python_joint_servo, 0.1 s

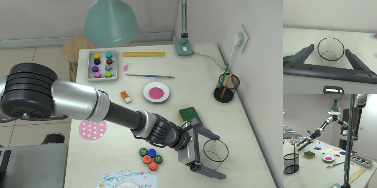R joints 7 67 11 70 44 -15 132, 850 -39 46, 80 -12 -59, -14 -99 0, 128. Torso joints 144. Camera 561 -365 824, 5 62 -78, 100 -8 0
arm.servo_j([0.118, 1.170, 0.185, 1.217, 0.769, -0.260, 2.307])
arm.gripper.move(0.128)
torso.move(0.144)

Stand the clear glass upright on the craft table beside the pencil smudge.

arm.gripper.move(0.088)
